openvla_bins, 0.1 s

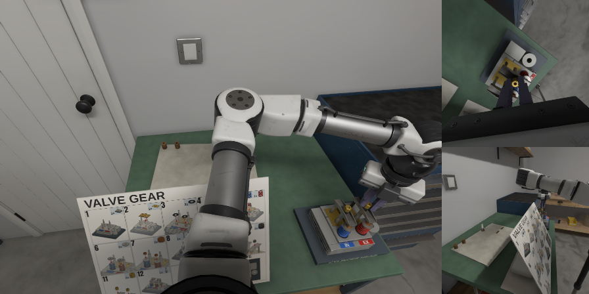R 391 149 557, 0 71 71, 82 40 -40, 13. Base. Camera 658, 0 -71 -70

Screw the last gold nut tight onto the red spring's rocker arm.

128 129 129 128 156 155 8 128 128 128
